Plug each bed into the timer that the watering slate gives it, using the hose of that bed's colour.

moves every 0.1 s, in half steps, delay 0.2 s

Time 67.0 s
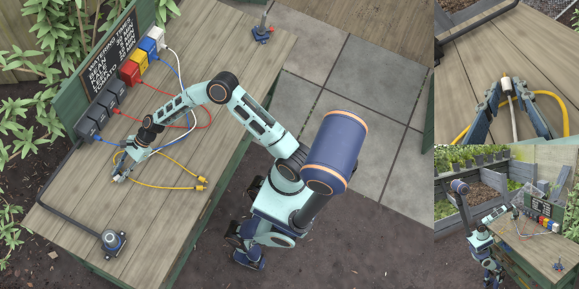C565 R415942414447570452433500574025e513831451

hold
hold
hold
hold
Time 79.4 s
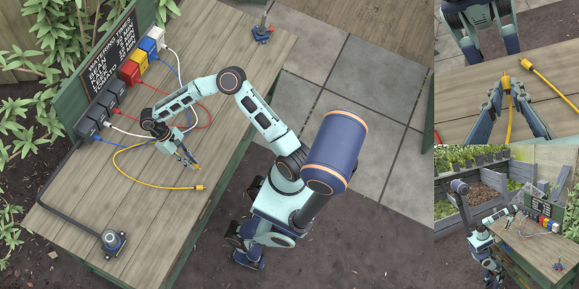C565 R487930425559576473459499409018e520833459

R468486540502436499500
R468488540501436502500
R468488540501436502500
R467488541500436500500
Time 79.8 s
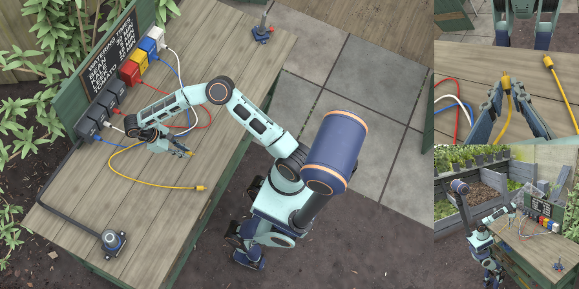C565 R480926435566575502503500400018e511835450

R466490539502438499500
R468492538503438501500e502482490
R466492539501436502500
R467492541498438501500
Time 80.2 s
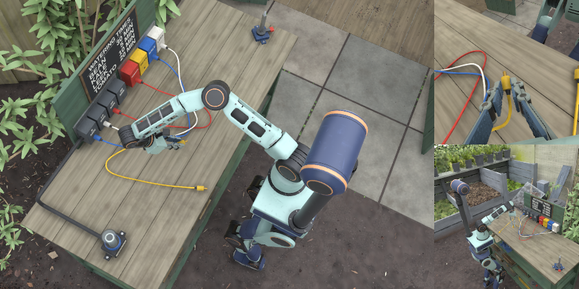C565 R473923444558575532549499413018e508832444

R467492541500438500500
R466492539501438502500
R466494539500438500500
R466494539500438500500e537470524
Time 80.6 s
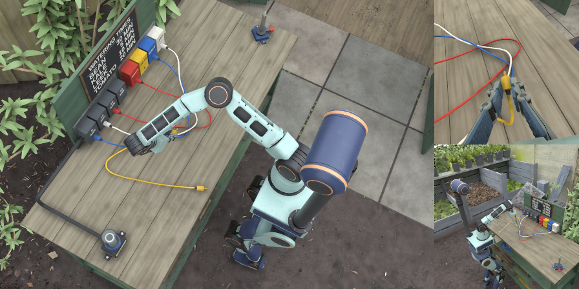C565 R465922453536575555584500445018e510826444

R466494539498438501500
R465496537498438501500
R465496537500438500500
R465496537501438502500
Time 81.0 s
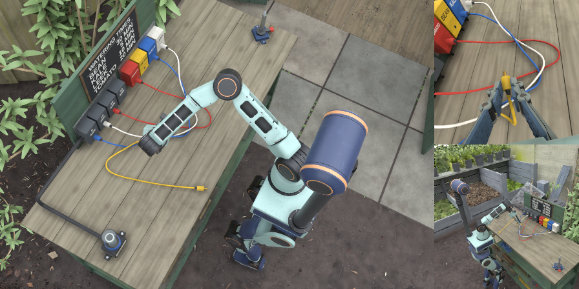C565 R458920461507575565600500490018e518819449

R467498536498438501500e562478536
R467500536498438501500e564486540
R465500537500438500500e564490540
R465500537500438500500e561496537
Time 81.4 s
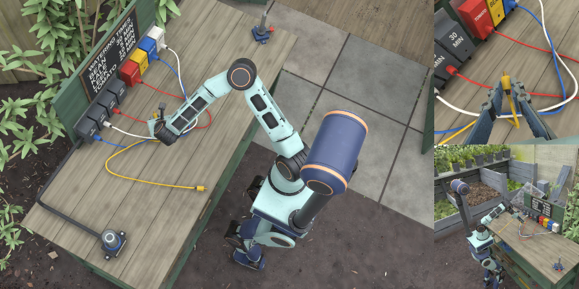C565 R450920469476576561593500537018e530813455

R460504540498438501500e556504537
R454508547499442503500e543514532
R446516553499454503500e513528527
R442524551500468500500e486536518
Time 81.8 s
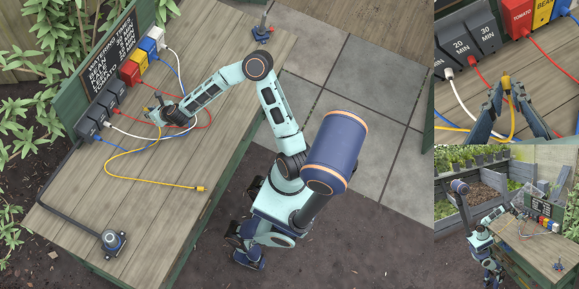C565 R442920477451576543566499575018e542812463

R451526540500484500500e474536511
R466524526
R481514512
R491506504
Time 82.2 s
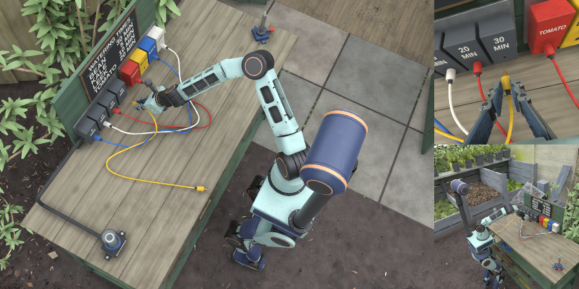C565 R431925488442576529544500590018e541819467

hold
hold
R496498506
R493496512500498500500
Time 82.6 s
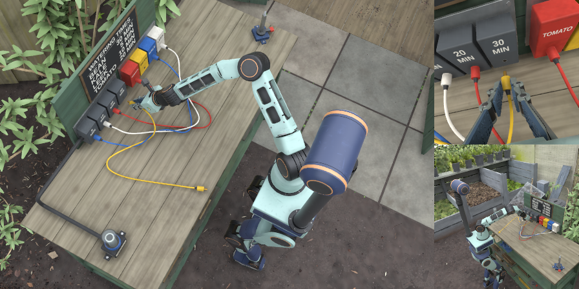C565 R428927489441576529544500590018e539821468

R489494514
R487494513500498500500
R486496512
R487498509
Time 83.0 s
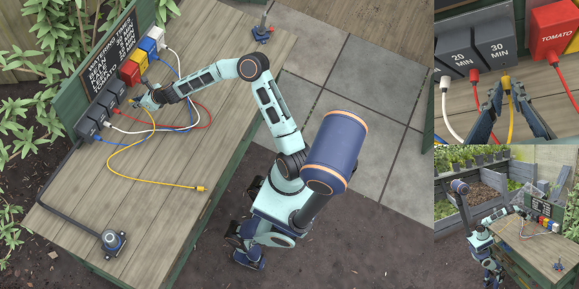C565 R427926491441576528544500590018e538821467

R488498508
R490498507
R489500505
R487500506
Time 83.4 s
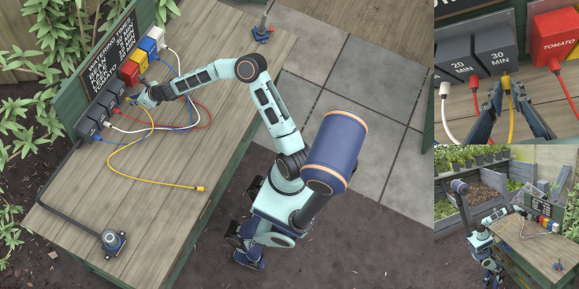C565 R424925493441576528543500590018e536822466

R485498510
R481498512502500504500
R472498516503500505500
R469498518505500506500
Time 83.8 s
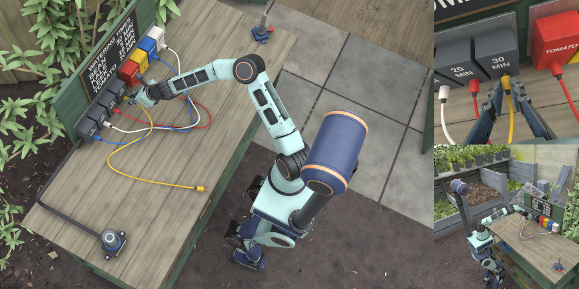C565 R422925494441576528543500590018e535824466

R465496519505500506500e488520504
R465496519
R465496519504498509500
R467496519
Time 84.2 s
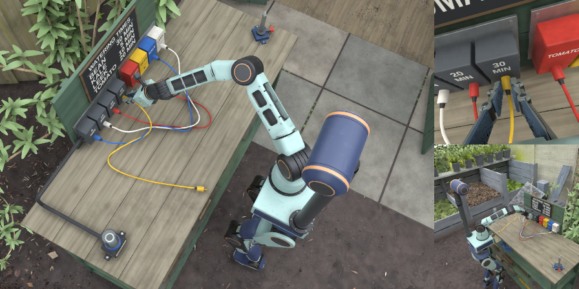C565 R420926495441576529543499590018e533826466

R476496514504500507500
R485498510502500504500
R494498505499500503500
R501498502498500501500
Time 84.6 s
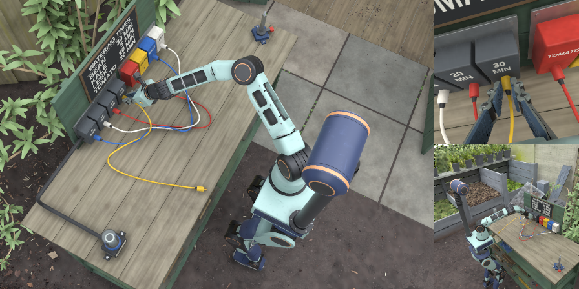C565 R420926495441576529543499590018e533825467

hold
R501500502
hold
hold
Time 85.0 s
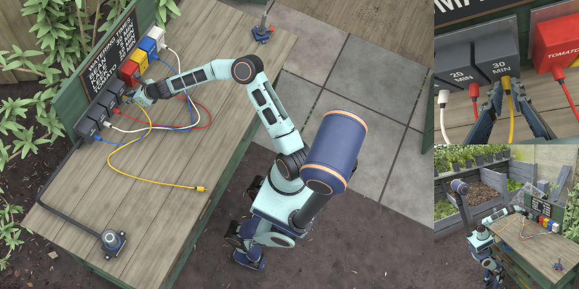C565 R420926495441576528543500590018e534825467

hold
R503500501499500498513
hold
R500500500
hold
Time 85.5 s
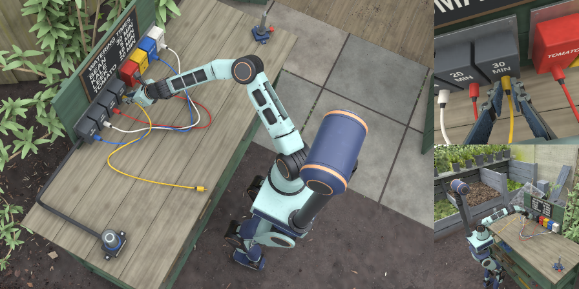C565 R420926495441576528543500590021e534825467

R501498497
R510488493
R520476486
R533466468497504499500
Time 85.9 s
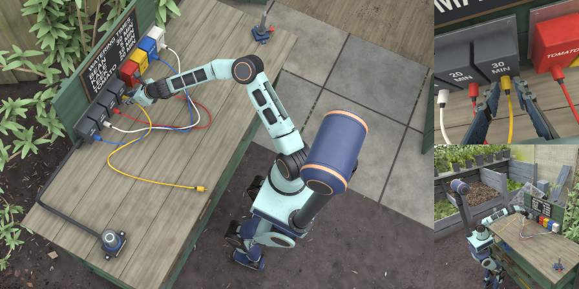C565 R420925495441576527543500590031e534825467

R545464451495508498500
R551468437484520495500e529446477
R552478430471534490500e522460480
R547488432465544488500e510474484
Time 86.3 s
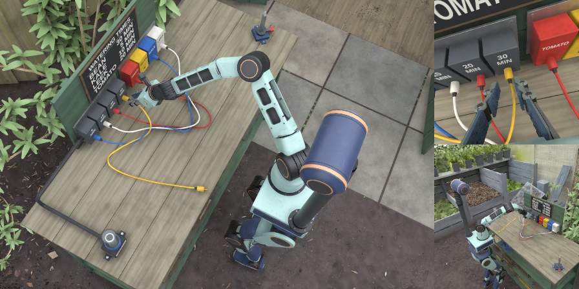C565 R427919489442577528546502589031e539815464

R540494440464548486500e500484487
R533498446466552485500e491492487
R532500447468554485500e485496487
R532500448471554483500
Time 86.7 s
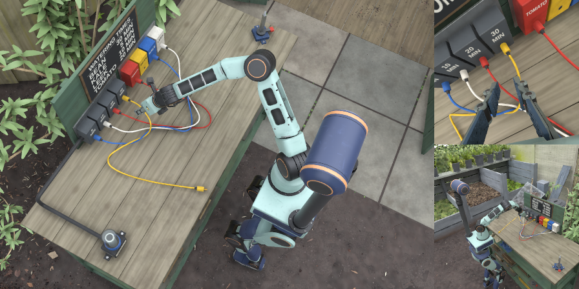C565 R437915475456587525571516569031e542808459

R532500448474554484500
R532500447478556482500
R531502449481556480500
R531502449484558481500
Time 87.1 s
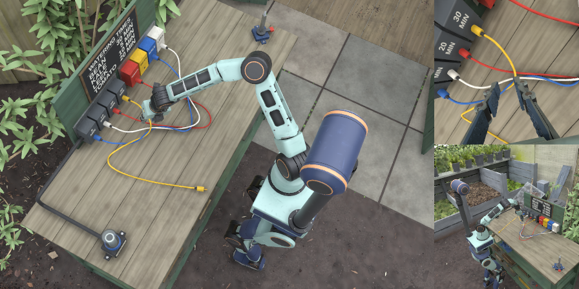C565 R445915464476595519594518530032e538807456

R533504450486558480500
R533504450490558480500
R531504449494558478500
R531504449497558477500
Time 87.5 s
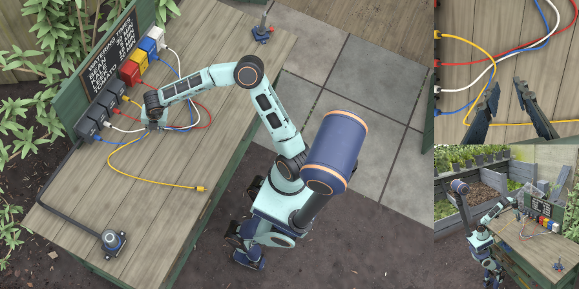C565 R452915452497599512599505485031e532807451

R533506450499556476500
R533506450501556475500
R531506449506558475500
R531508449510556475500
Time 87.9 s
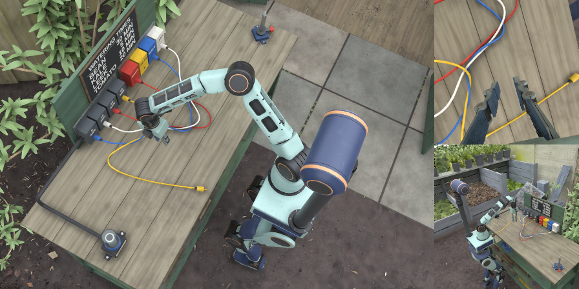C565 R459916441518598506583489445031e525809446

R533508450511554472500
R532508451513554471500
R532510451515554472500e467532487
R532512448519550471500e470542499
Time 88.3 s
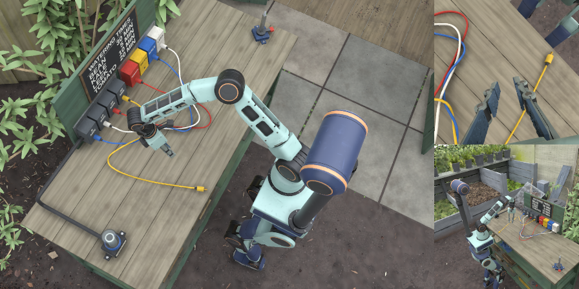C565 R466918430538592500549480415031e517812440

R534512447521548470500e470544499
R540518440523546471500e473540495
R545524433523540473500e479536497
R549532436515526481500e487536509
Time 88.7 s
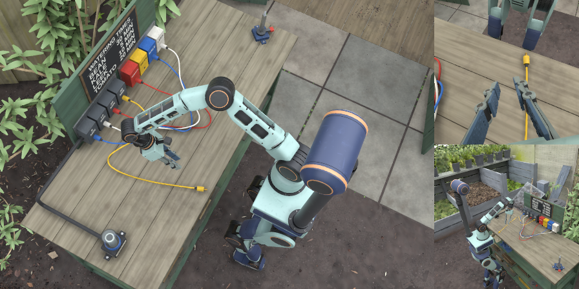C565 R473920419556582494508487401031e510821438

R544536445509514491500e494526510
R530534465
R518528482
R508516494
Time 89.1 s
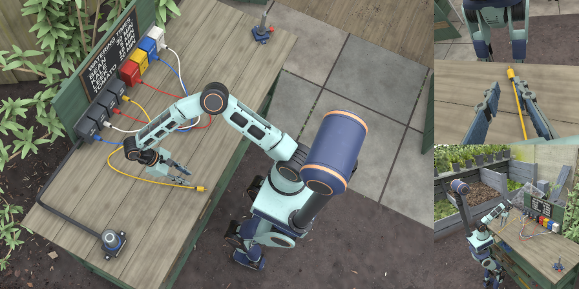C565 R484927405566575491486500401031e506828439

hold
hold
hold
R500500500
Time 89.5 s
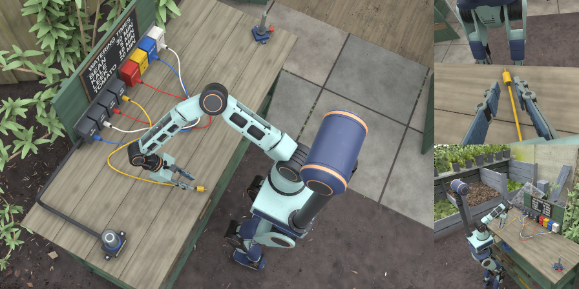C565 R486930403566575491486500401031e506829439

R504504500
R513508498
R521516498499498498500
R526526498
R525532497500498500500
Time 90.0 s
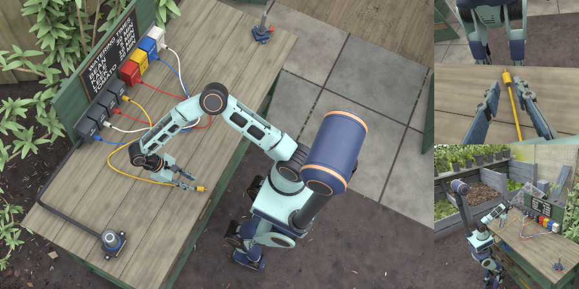C565 R487931403566575491486500401031e506829439

R521536497
R516534497
R511526499
R506516499
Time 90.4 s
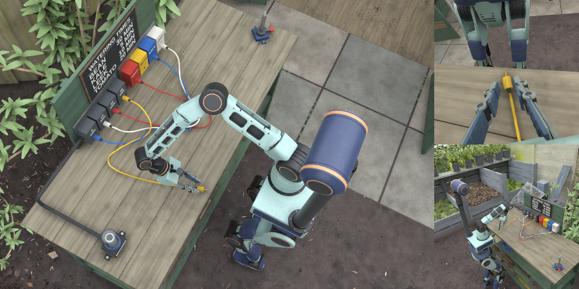C565 R493938402566574491487500401031e506831440

hold
hold
R500500500500500500469
hold
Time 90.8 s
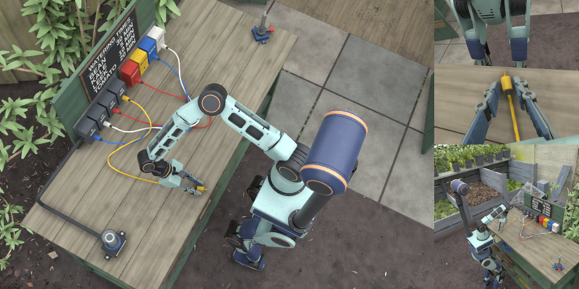C565 R494942402566574491487500401031e505833441

hold
hold
hold
hold
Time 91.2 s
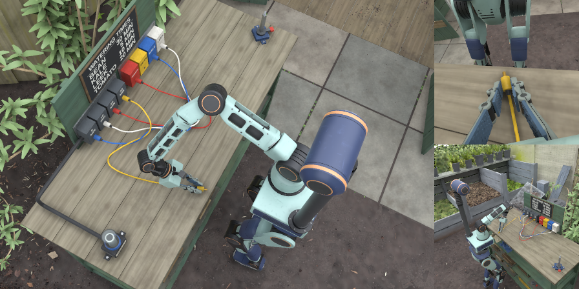C565 R494942402567574491487500401019e505833441

hold
hold
R497484504
R494468510
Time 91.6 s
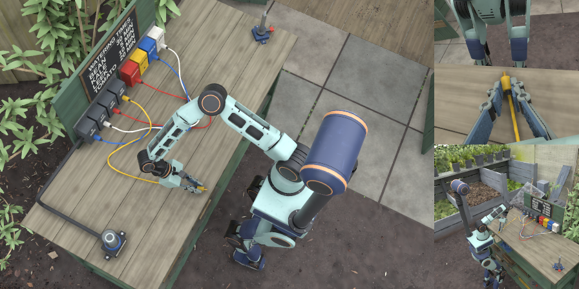C565 R494942402566574491487500401018e505833441

R487458529500496500500
R482452549500490500500
R475454572500478500500
R474462587500464500500
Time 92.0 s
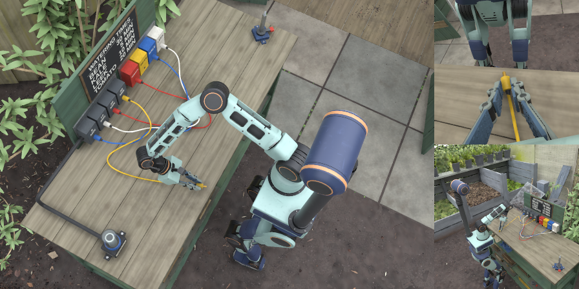C565 R493936405566574492488500401018e507829441

R474472587502452499500
R477480580502446499500
R480486577502442499500
R479488575500442500500
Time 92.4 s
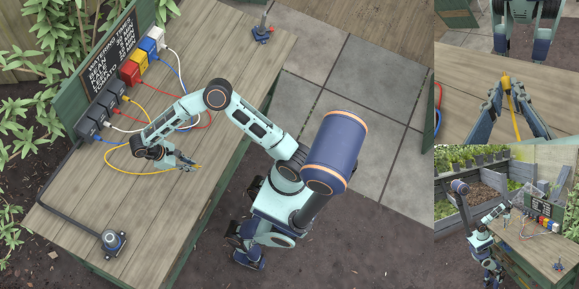C565 R487928422566575508512500401018e509826441

R478490573500440500500
R478490573501440502500
R478490573501442502500
R477490571500442500500
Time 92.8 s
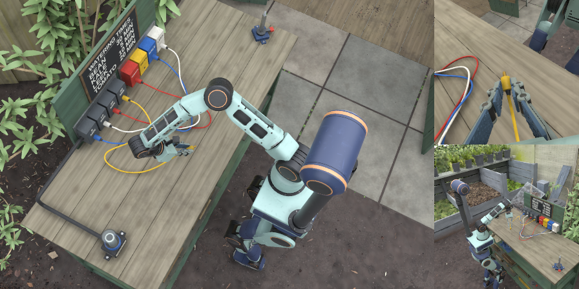C565 R482925439557574535553499416018e510823440

R479490571502444499500e531472518
R478490573501442502500
R478492573501442502500
R477492571500442500500
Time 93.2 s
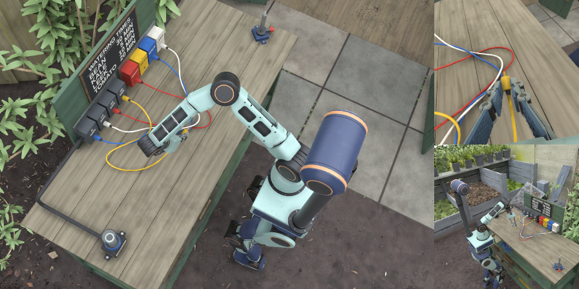C565 R478923455536574556584499446018e515816442

R477494571500442500500
R477494571500444500500
R477494571500444500500
R477496571498442501500e569476531
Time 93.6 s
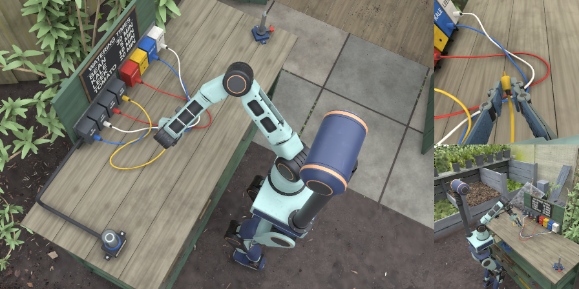C565 R473921471508574566599500488018e526808447

R479496571498442501500e572480534
R479496571498442501500e570486533
R477496571501442502500
R477498571501442502500
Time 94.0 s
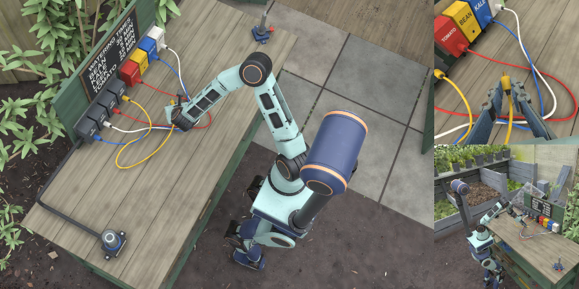C565 R468920486480575563595499531018e540803453

R478500573498444501500
R476502579498446501500
R469506587501450502500
R463512592501460502500
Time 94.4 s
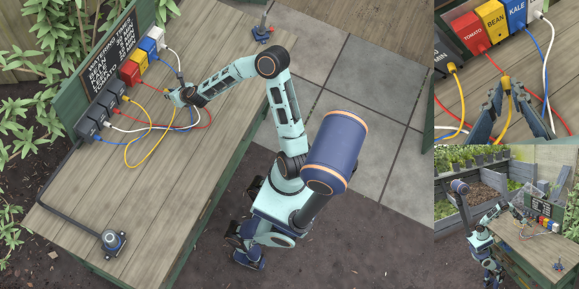C565 R462920502455575549573499568018e552802460

R458520587500474500500
R456526573500488500500
R459526552501496502500
R470522530
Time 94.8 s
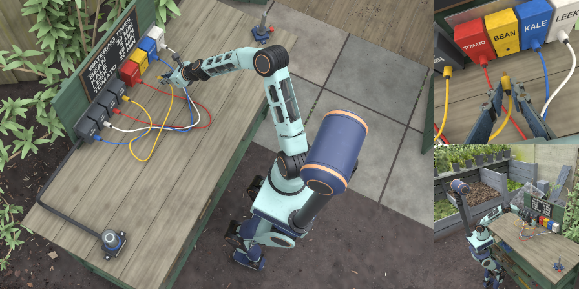C565 R455923520442575532548500588018e549809464

R483514515
R492506506
R496500502
hold
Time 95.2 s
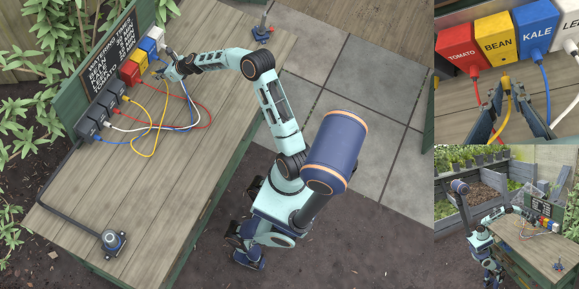C565 R449927528441575531546500589018e541817466

hold
R496498504
R492494511500498500500
R489492514
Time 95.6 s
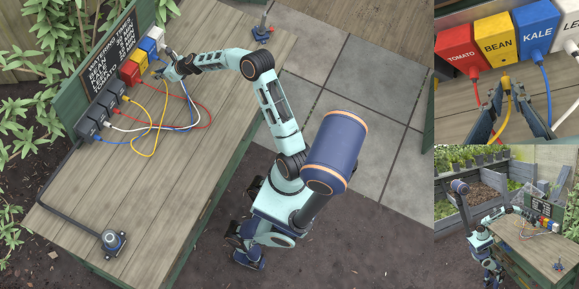C565 R449927528441574531547500588018e541817466

R487492515
R486494512
R486498507
R488500508
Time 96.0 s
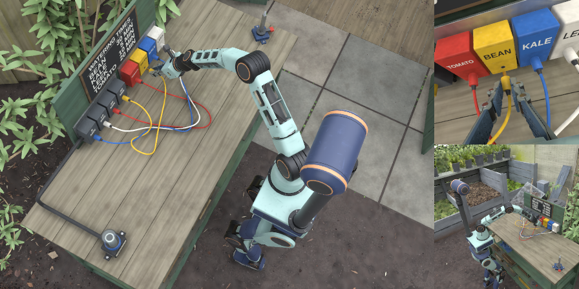C565 R446926531441575530546500589018e538818464

R490500507e480506492
R489498505e480506492
R487498506
R485500510
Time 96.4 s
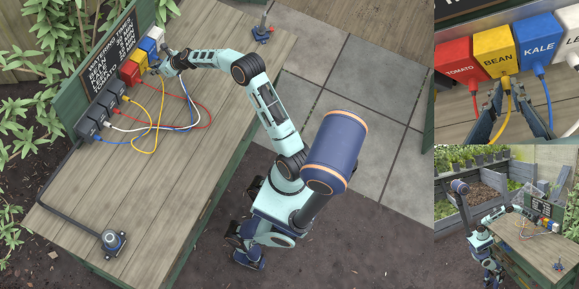C565 R443926533441575530546500589018e534819463

R478500511503500501500
R469498513504498504500
R464498513
R456498515504500507500
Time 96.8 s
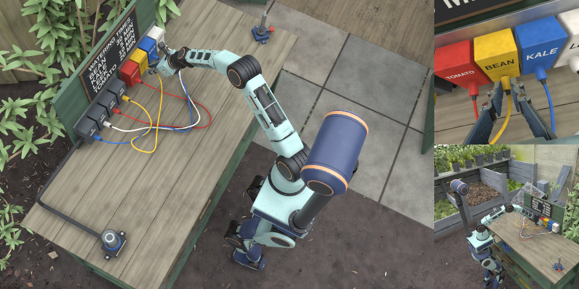C565 R441926534441575530545500589018e530821461

R456496515506500508500
R460496513
R461496512
R471498510503500505500
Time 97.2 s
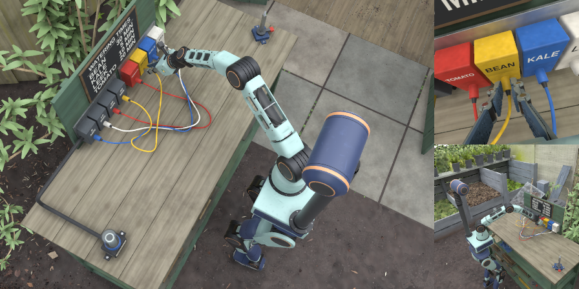C565 R440926534440574530545500589018e529823462

R483498506502500504500
R495498503501500502500
R503500501500502500500
R503500501
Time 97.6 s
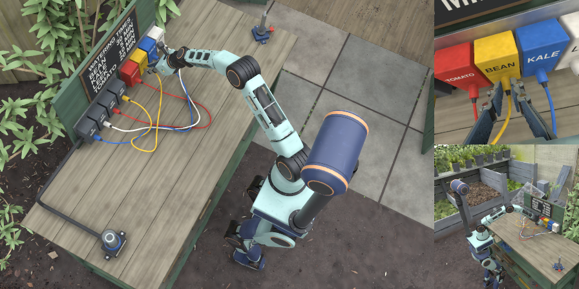C565 R440926534440574530545500589018e530822462

hold
hold
R503500501499500498513
hold
hold
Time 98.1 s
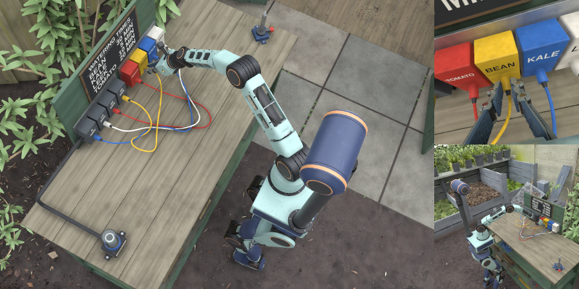C565 R440926534441574530545500589018e530821462

hold
R503492496
R512482492
R522464487
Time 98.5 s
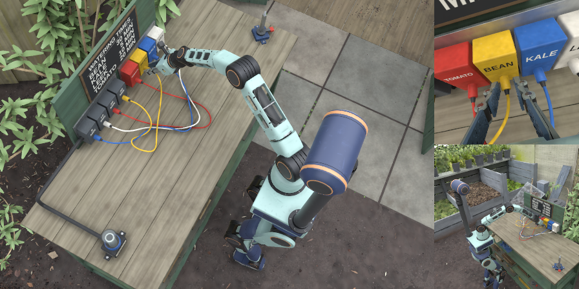C565 R441926535441575530545500589031e530821461

R536448482
R547434477500500500508
R557426470
R567420465498500501519
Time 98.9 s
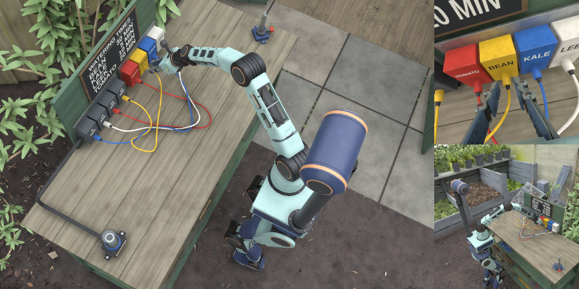C565 R446918532441575531546500589031e535813459

R573424462
R569434464497500499514
R560448468
R548464474
